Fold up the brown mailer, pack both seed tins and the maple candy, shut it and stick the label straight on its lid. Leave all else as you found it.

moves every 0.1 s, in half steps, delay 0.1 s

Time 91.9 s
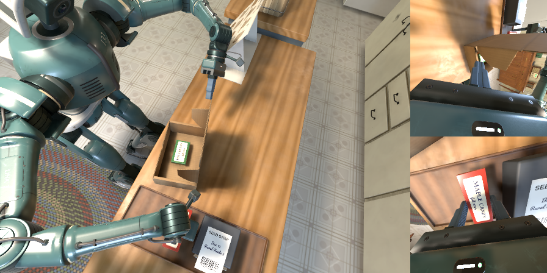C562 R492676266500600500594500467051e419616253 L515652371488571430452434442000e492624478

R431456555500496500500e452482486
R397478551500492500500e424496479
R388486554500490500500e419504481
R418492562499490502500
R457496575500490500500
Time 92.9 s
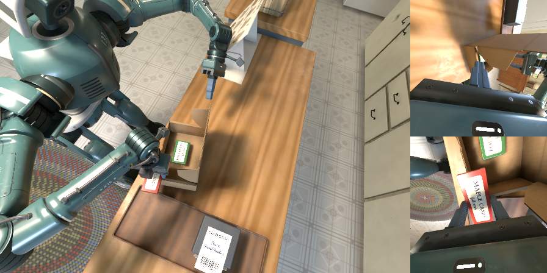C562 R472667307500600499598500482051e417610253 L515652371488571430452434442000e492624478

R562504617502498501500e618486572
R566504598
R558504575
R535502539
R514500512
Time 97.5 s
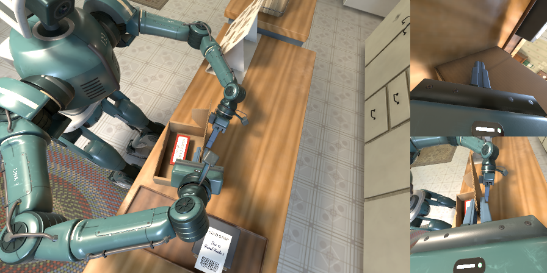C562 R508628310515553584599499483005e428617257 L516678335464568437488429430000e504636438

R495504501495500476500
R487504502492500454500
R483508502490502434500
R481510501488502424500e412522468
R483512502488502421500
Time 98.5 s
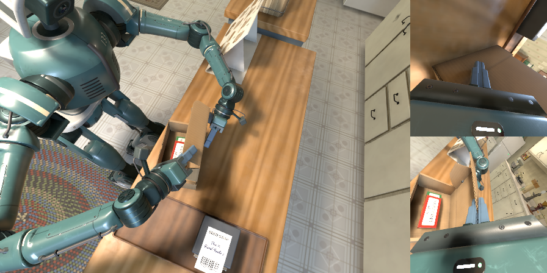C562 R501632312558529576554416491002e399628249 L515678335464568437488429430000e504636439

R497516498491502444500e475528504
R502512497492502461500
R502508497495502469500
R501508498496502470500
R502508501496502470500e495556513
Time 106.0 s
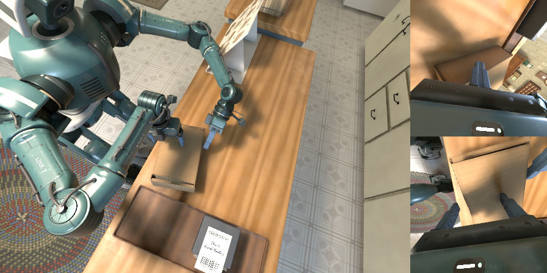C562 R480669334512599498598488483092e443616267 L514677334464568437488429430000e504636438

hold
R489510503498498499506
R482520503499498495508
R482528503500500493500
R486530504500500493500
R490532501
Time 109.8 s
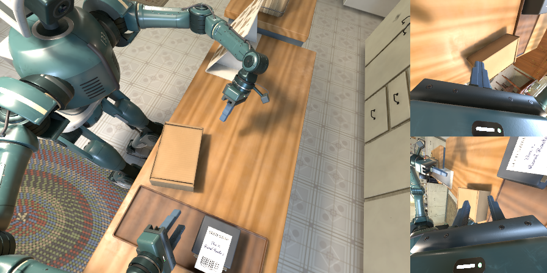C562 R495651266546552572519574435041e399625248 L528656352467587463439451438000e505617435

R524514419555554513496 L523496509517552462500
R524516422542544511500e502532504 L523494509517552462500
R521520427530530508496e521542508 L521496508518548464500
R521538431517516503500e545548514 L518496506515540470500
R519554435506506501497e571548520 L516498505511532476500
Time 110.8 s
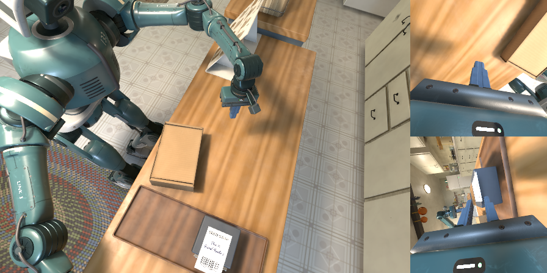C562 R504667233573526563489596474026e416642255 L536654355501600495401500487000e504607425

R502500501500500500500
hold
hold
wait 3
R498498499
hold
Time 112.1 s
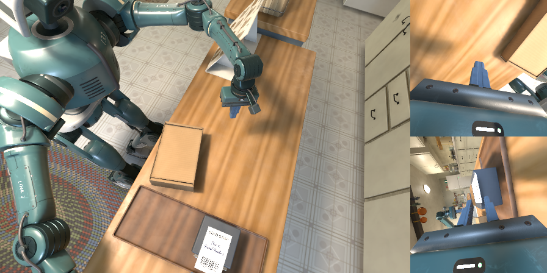C562 R507667234573526563489596473025e416642255 L536654355501600495401500487000e504607425

R523508520
R513506510
R508504507500500500477
R504502505
R502502504
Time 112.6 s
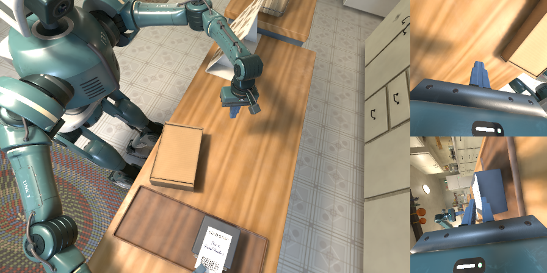C562 R512669238573526563489596473010e419645257 L537654355501600495401500487000e504607425

hold
L500500500
hold
R503502499
R501492498
R500476496
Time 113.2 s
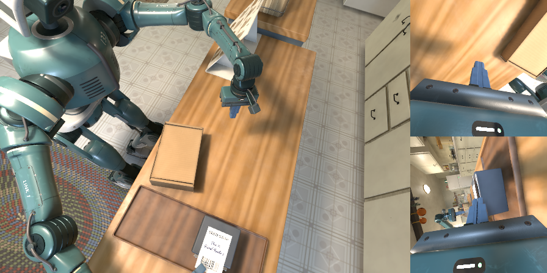C562 R512668239573526563489596473000e419645257 L536654356501600495401500487000e504607425

R500452493
R497434489
R497434498499504502500
R497446512497506505500
R501464535492510509500
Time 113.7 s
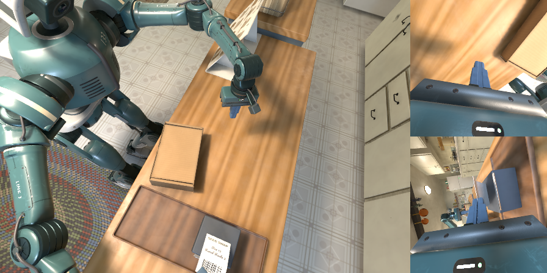C562 R512655238574527562488596473000e416641254 L536654356501600495401500487000e504607425

R505476556490516513500
R505484567491518516500
R504486581488522516500e437468485
R507488601488528516500e448458486
R506490610489530515500e462456490
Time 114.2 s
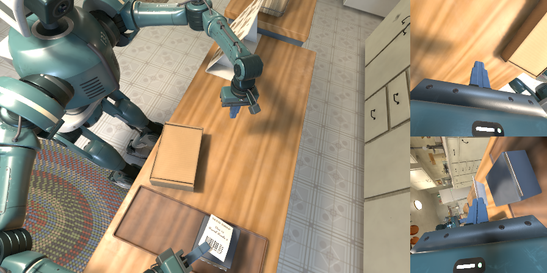C562 R513650255578542546470590468000e400636250 L536654355500600495401500487000e504607425

R506494602493530508500
R506496594496528502500
R505500588500528500500
R504500581502528497500
R504502576503528495500
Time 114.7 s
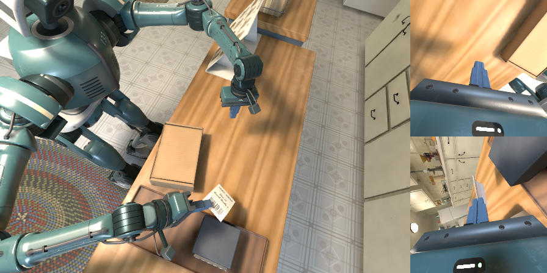C562 R514649280585548523458587474000e395629249 L536654356500600495401500487000e504607425

R505504584503532495500
R506502594502536492500
R506504605503540488500
R507508612502540485500e624576557
R506512621500540479500e639584587
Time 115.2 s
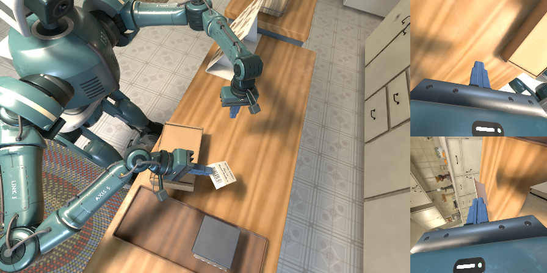C562 R516651305591542498458590488000e411639252 L536654356501600496401500487000e504607425

R504516625498540476500e638586616
R502518617498538476500e613596637
R502516593497530477500e569592632
R500514564497520485500e533572600
R498506531498510492500e512536551
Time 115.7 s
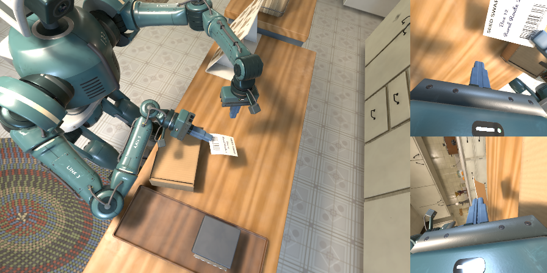C562 R517655334592523469474597496000e441662281 L536654356501600495401500487000e504607425

hold
hold
hold
hold
B500500499
B494502491
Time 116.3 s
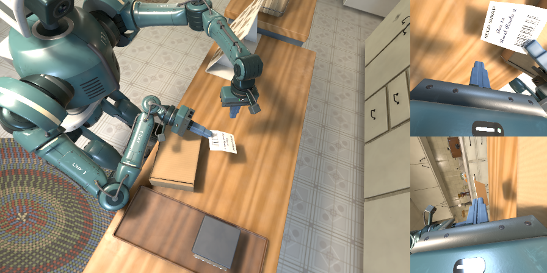C562 R517655336592521467476597496000e442667287 L536654355501600495401500487000e504607425

B482506475
B469512457
B459516443
B455518436
B457518438
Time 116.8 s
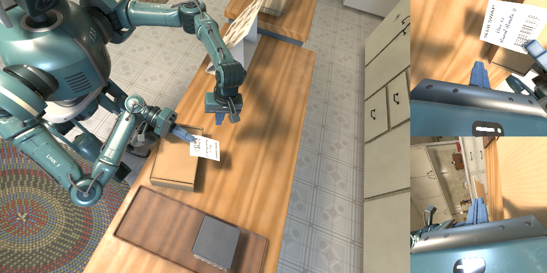C562 R498655330587521455476597499000e422667291 L520654347500600495400500500000e498607421

B463515446
B473511461
B486505480
hold
hold
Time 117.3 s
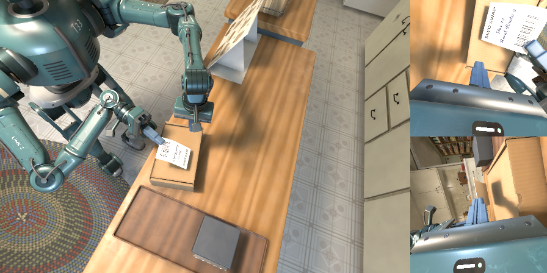C562 R477655327579521443476597503000e392667300 L501654340500600495401500515000e490607416

hold
R500500500
hold
hold
hold
R509520505500498500500e491518511 L493504464
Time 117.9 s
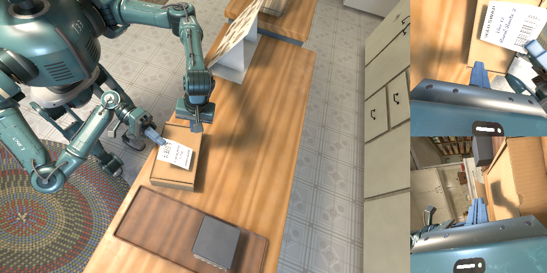C562 R478656326579521443476597503000e393667300 L502654340499600495401500514000e490607416

R515538506502496501500e481536521 L488512429
R511548504502496501500e474544524 L486522420500500500500
R503542502e471540522 L489530436
R495536504e470540524 L491540456
R492530502e471534522 L493548468498500499500
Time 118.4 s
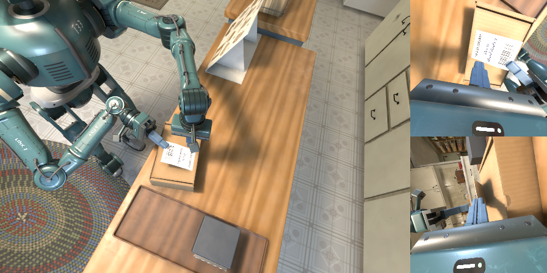C562 R480664327580522445476597503000e388674305 L500658326499600496401500514000e482609401

R493518500e480522514 L496564484
R498506499e492508507 L499572495
L499558502
R500500500500500500515 L500534500
R497498501 L500516500
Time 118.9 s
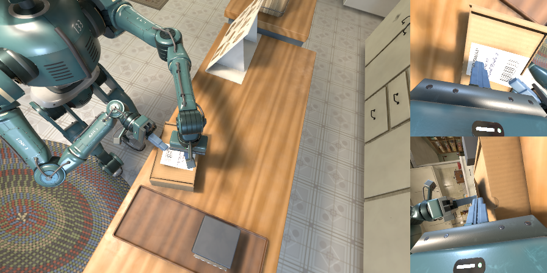C562 R479668327581521445476597503000e384679308 L498673322499600495401500515000e480617397

R495496501
R485494503
R469492505
R450494506
R445496496500498500500e461502480 L503514499500500500514
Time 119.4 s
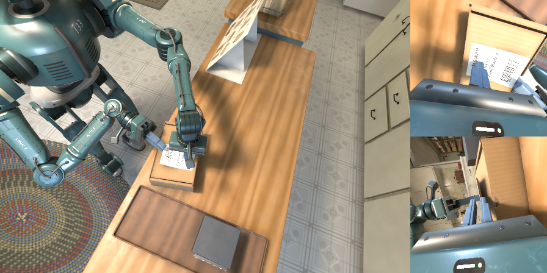C562 R476667328581521445476597503015e383680308 L498673322500600495401500515000e480617397

R446494457500488500500e426478439 L500500500
R455488414500478500508e390444402 L495484501500500500525
R472482389500470500500e373412392 L470478504
R487474386498468499508e375392405 L445482508499500502510
R497472385498466499500e385382427 L447498509
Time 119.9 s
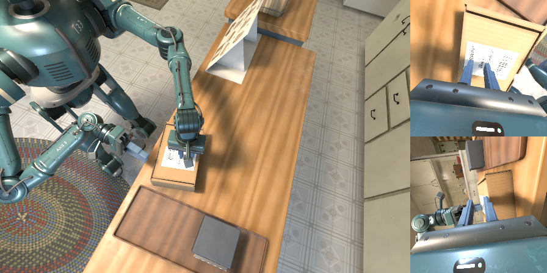C562 R464665314587522457476597500023e361670291 L496671322500600495401500515026e481616398

R502472388500466500509 L469510505
R504474405500470500500 L483524502
R503478430500478500500 L493528500
R502488464500488500500 L497508501
L495486501
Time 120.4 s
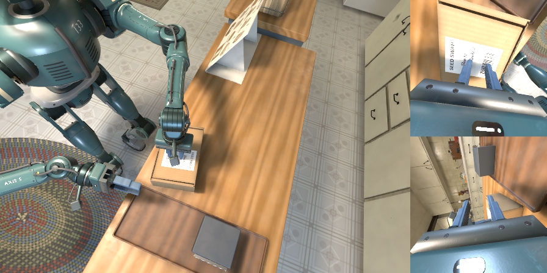C562 R463658289596521481477597493040e339646279 L487673323499600494401500515030e483616401

L479484504
L465492505
L472514505
R500502500 L488526500
L497524501
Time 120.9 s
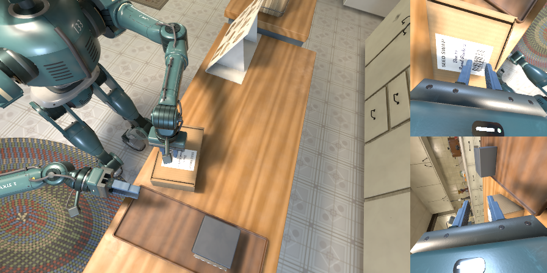C562 R463657287596521482477597493040e338644278 L482672324499600494401500515030e484616402

L498510499
L500490500502500501500
L501464503502500501505e498472503
L501444519
L501438542500500500510
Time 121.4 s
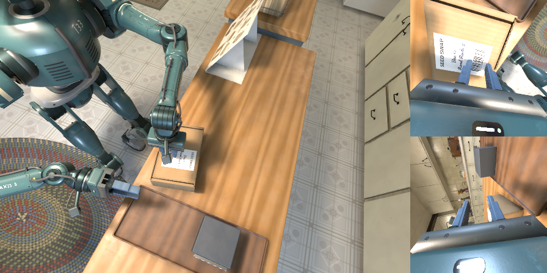C562 R464658287596521482477597493040e338645279 L482671324499600495401500514030e483614402

L504442574
L506446598499500502514
L506450610
L504456609502500501506e527476601
L503466594
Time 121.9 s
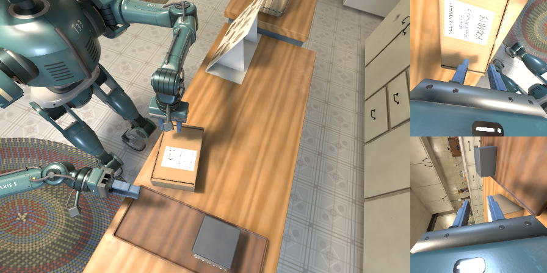C562 R463657287596521483477597493040e338645278 L483656344499600494401500514044e492607421

L503476571
L503488539
hold
L499500502
L500500500500500500500
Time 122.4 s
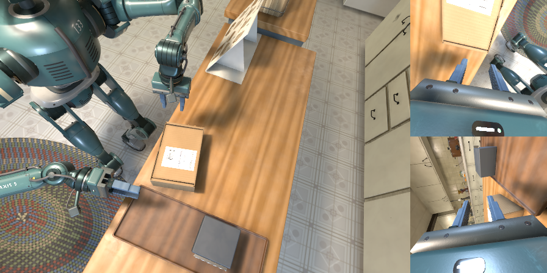C562 R463657287596521482477597493040e338644279 L484650359499600495401500514050e495604436

hold
hold
hold
hold
hold
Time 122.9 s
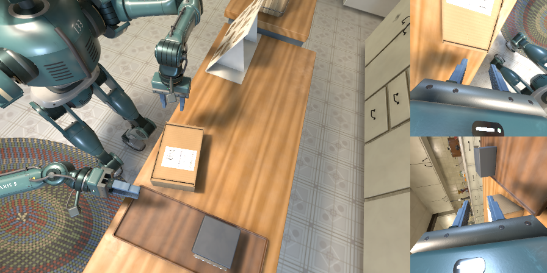C562 R463657287596521482477597493040e338644279 L484650359499600495401500514050e495604436

hold
hold
hold
hold
hold
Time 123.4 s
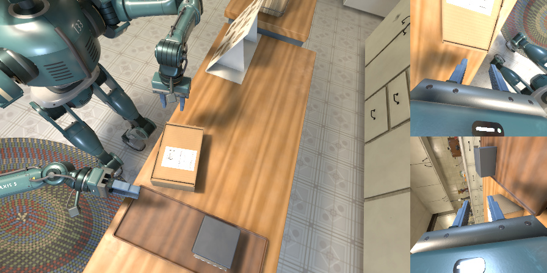C562 R463657287596521482477597493040e338644279 L484650359499600495401500514050e495604436

done
